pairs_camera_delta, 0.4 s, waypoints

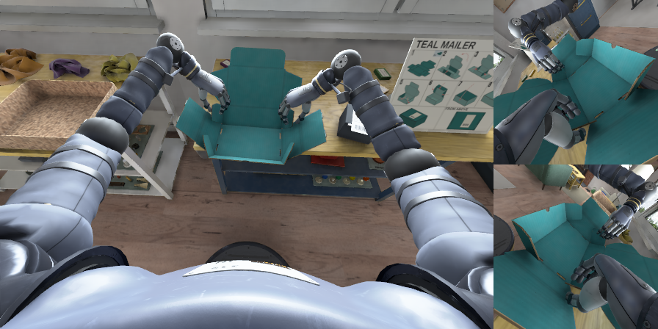R 165 -160 646, 0 51 86, -100 -2 1, 25, tips 15 27 125, 21 66 125, 4 68 125, -13 68 121, -28 70 109. L -115 -203 657, 0 51 86, -99 -14 9, 27, tips 15 -26 124, 21 -67 125, 4 -68 125, -12 -66 122, -27 -69 109. Base. Head 3 59. Camera 1288, 0 -52 -85

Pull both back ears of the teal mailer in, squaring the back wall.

R: position x=-3 y=+10 z=+16 grip=-13 thumb thumb_x=+0 thumb_y=+7 thumb_z=+0 index index_x=+0 index_y=-8 index_z=+0 middle middle_x=+0 middle_y=-7 middle_z=+0 ring ring_x=+0 ring_y=-6 ring_z=+0 little little_x=+0 little_y=-9 little_z=+0 | L: position x=+3 y=+10 z=+16 rotation rx=+0.2 ry=-0.2 rz=-0.1 grip=-4 thumb thumb_x=+0 thumb_y=+3 thumb_z=+0 index index_x=+0 index_y=+8 index_z=+0 middle middle_x=+0 middle_y=+7 middle_z=+0 ring ring_x=+0 ring_y=+10 ring_z=+0 little little_x=+0 little_y=+8 little_z=+0 | base forward=+0 left=+0 turn_left=+0.0
